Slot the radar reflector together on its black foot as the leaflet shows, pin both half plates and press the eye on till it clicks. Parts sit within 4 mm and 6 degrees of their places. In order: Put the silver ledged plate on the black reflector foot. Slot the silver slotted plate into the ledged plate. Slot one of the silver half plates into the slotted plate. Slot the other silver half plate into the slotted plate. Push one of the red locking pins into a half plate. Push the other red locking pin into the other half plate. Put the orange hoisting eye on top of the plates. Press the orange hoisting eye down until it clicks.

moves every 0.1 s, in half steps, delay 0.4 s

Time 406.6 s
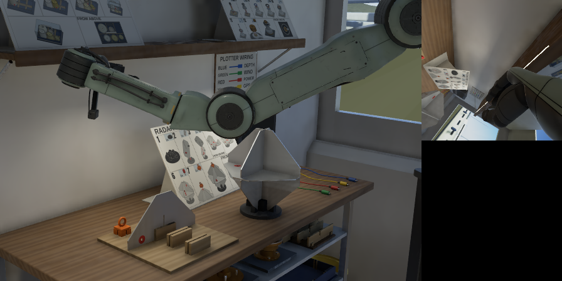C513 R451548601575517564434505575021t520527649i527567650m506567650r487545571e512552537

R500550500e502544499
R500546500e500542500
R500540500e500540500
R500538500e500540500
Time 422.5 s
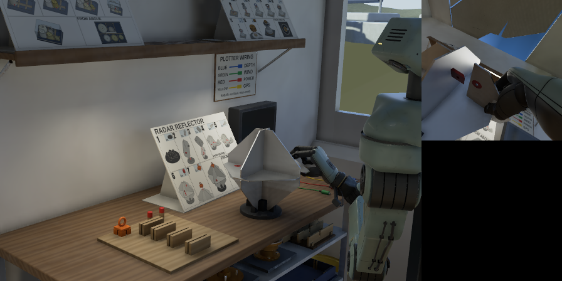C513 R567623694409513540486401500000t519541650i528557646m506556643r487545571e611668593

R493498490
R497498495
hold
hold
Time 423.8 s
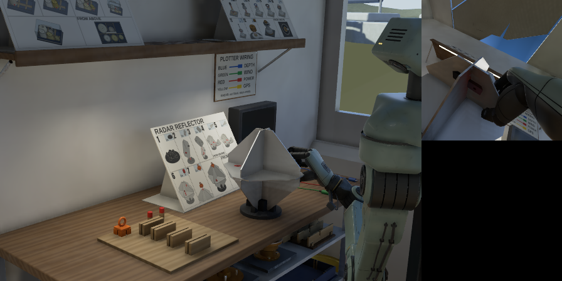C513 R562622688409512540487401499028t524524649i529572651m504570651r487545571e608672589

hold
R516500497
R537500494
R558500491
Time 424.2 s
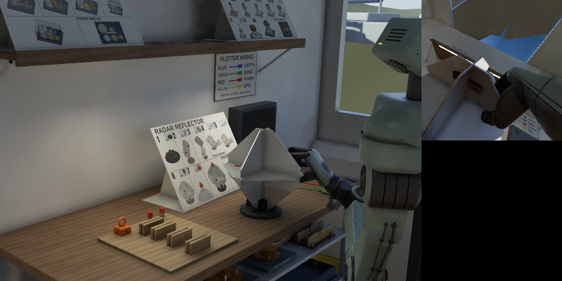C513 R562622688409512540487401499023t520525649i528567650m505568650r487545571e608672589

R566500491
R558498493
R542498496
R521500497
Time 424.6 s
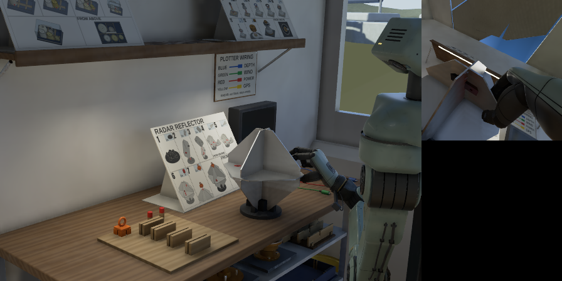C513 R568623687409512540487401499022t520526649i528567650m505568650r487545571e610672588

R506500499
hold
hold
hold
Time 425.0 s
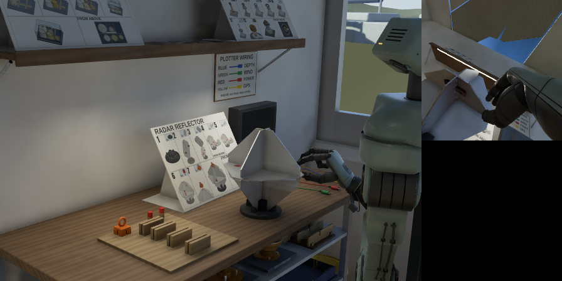C513 R579623685409512540487401499022t520526649i528567650m505568650r487545571e615671588

hold
R499498498
R499492498e500492500
R500482500e500482500
R500474500e500474500
R500468500e500466500
R500460500e500460500
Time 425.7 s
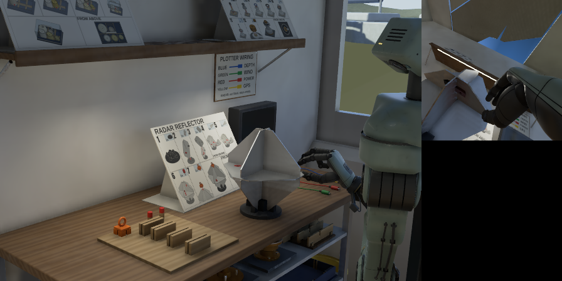C513 R580622685409512540487401499022t520526649i528567650m505568650r487545571e616671588

R500452500e501458502
R500448500e501458502
R499454498e500460500
R501460497e500460500
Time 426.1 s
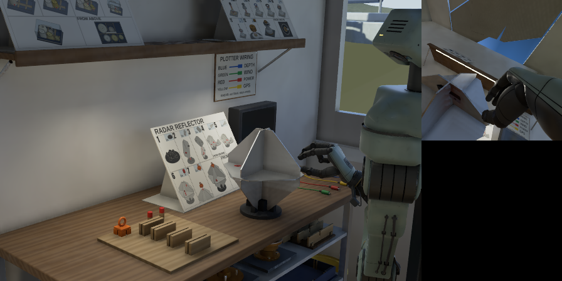C513 R580617685409512540487401499022t520526649i528567650m505568650r487545571e616665588

R502462499e500460500
R500460500e500460500
R500458500e500460500
R500460500e500460500
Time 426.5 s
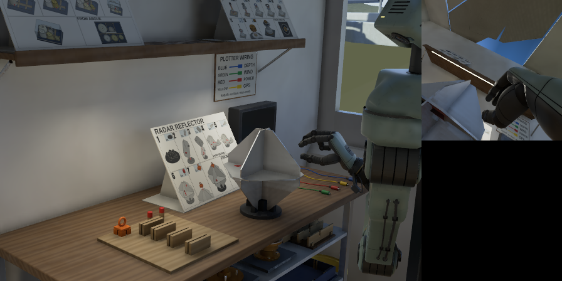C513 R579606685409512540486401499022t520526649i528567650m505568650r487545571e616656589

R500460500e500460500
R500460500e500460500
R500458500e500460500
R499460498e500460500
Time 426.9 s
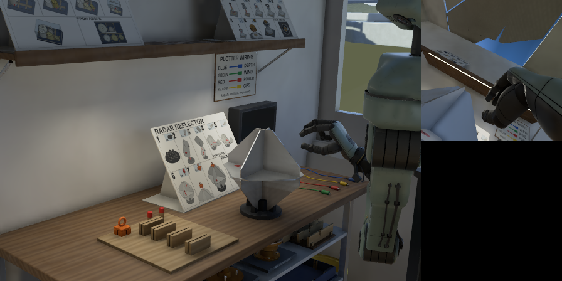C513 R580597685409512540487401499022t520526649i528567650m505568650r487545571e616647589

R499460498e500460500
R500462500e500460500
R500460500e500460500
R500462500e500460500
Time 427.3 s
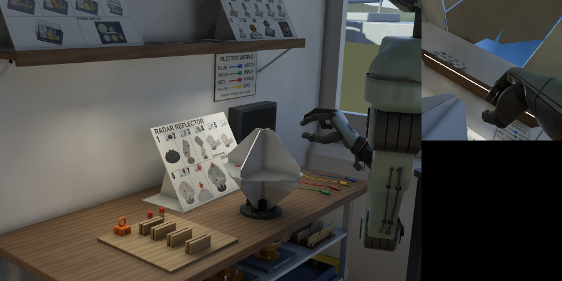C513 R580588685409512540487401499022t520526649i528567650m505568650r487545571e616638589

R500462500e500460500
R500460500e500460500
R500458500e500460500
R500460500e500460500
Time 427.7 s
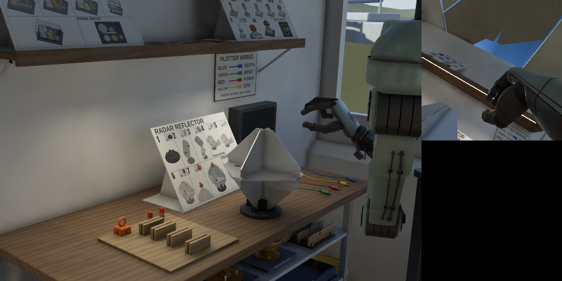C513 R580579685409512540487401499022t520526649i528567650m505568650r487545571e616629589

R499460498e500460500
R499458498e500460500
R500458500e500460500
R502462499e500460500
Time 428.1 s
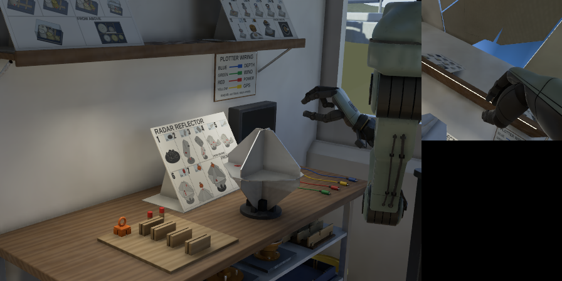C513 R580570685409512540487401499022t520526649i528567650m505568650r487545571e616620589

R502466499e499460498
R500474500e498464496
R500484500e499476498
R500492500
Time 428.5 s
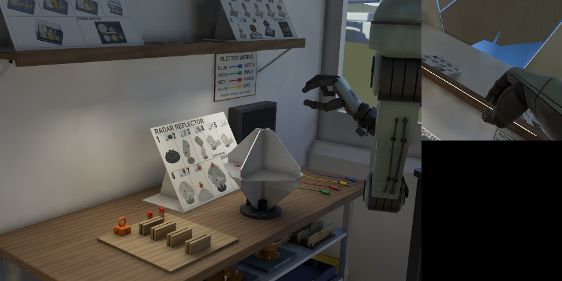C513 R579560685409512540487401499022t520526649i528567650m505568650r487545571e616609589

hold
hold
hold
Ri500501500
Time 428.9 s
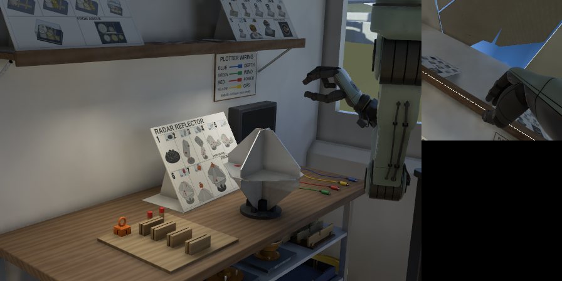C513 R580555685409512540487401499022t520526649i528567650m505568650r487545571e616603588

Rt499495502i499512503m501495496
Rt499481502i497532504m502484478r500500502
Rt500472501i494547500m503481456r500501505
Rt501471498i494545495m502490450r500501506
Rt501477497i495528495m501501463r500502505
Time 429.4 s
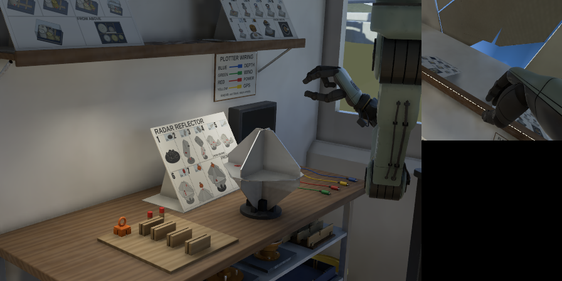C513 R580555685409512540487401499022t520526649i528568650m505567650r487545571e616603588

Rr500502505
hold
Rr500501502
hold
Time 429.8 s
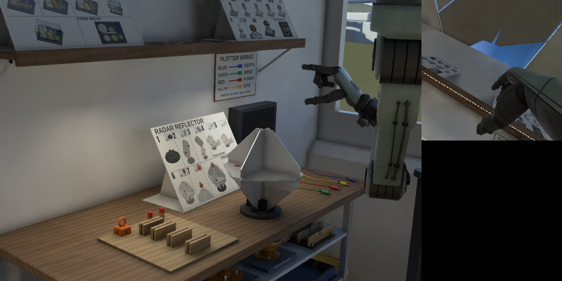C513 R580555685409512540487401499068t519497650i522618650m508549600r487546576e616603588

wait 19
R483506492496500495500t500505501i500494501
R466514483489500492500t500508501i500490501
R444524471482500486500t500511501i500488501
R428532465476500482500t499511500i499489500
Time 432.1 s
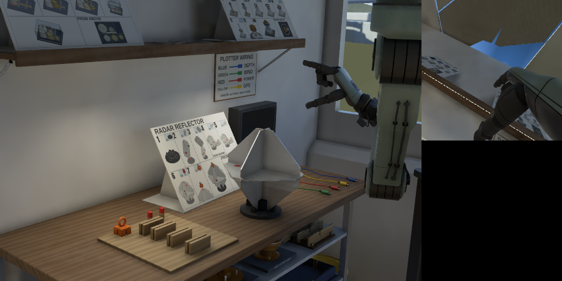C513 R580555685409512540487401499082t520487648i520625648m508552590r487548580e616603588

R420536460474498481500t499511500i499490500
R415536460472498482500t500511500i500489500
R413538461471500480500t500511500i500489500
R413538461473500480500t500511500i500489500
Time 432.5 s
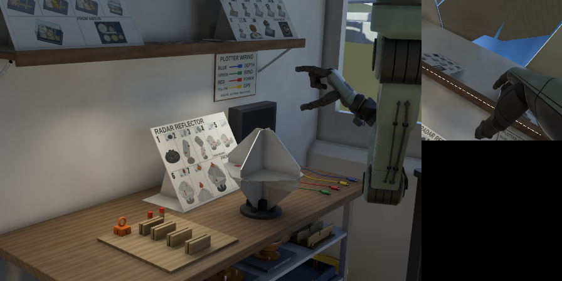C513 R572558682410521539480402507069t520495649i520615650m508552590r487548580e613607584

R412538464473498480500t500510500i500489500
R413540465473498480500t500510500i500489500
R413544470473498480500t500509500i500489500
R413548474474500481500t500510500i501489500
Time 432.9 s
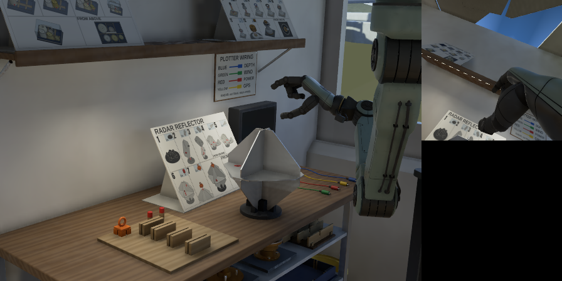C513 R551569672416545530464412530046t519510649i520599650m508552590r487548580e604613574

R415552478474500481500t500510500i500496500
R414554481475500481500t500509500i500496500
R416558486478500482500t500503500i500497500
R418564490479500483500i500499500
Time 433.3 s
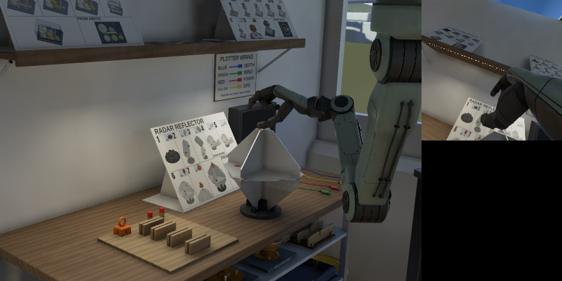C513 R534578665423560519452424545030t519521649i520588650m508552590r487548580e598614572

R421568493479498483500t501507498i501492498m500500498r500500499
R421568493479498483500t500502500i500499500m500501500r500501500
R422568494479498483500t500505499i500496499
R424572494482498484500t501510498i501491498m500500497r500501497
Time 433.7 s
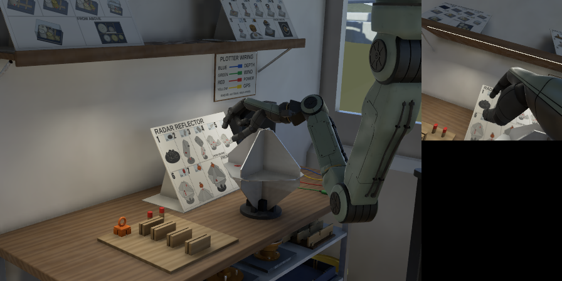C513 R516591660432573507443442558017t519531649i520582650m508552590r487548580e591613572

R425572495482498484500t500499501i500502501m500500501r500499500
R425574495481500482500t500496501m500500501r500499501
R423572496481500482500i499507502
R426572497482498484500
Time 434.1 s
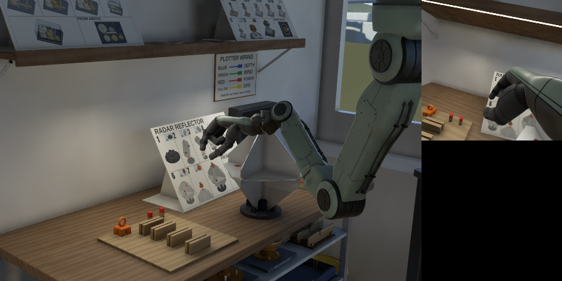C513 R499607658442581493436460566012t520534648i521578649m508553589r487549579e583611574

R432568496482500486500
R439560497483500488500
R455544499489500490500
R471528500492500493500
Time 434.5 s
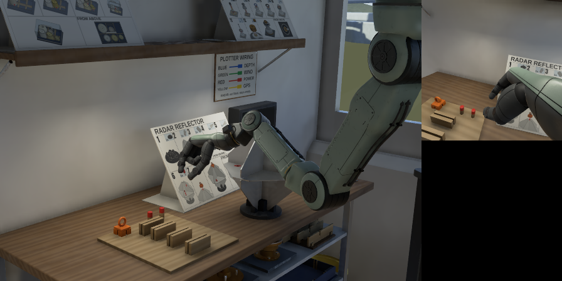C513 R480625656455586477431482570014t520533649i521580650m508553590r487548580e571605581

R484516499
R493508499499502498500
hold
hold
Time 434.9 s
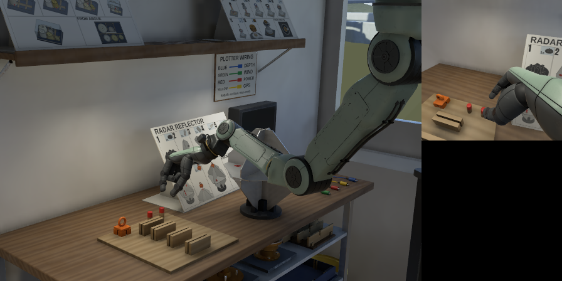C513 R469637655462587467429496570014t520533649i521580650m508553590r487548580e564599585

hold
R497514499
R494528496
R490538493
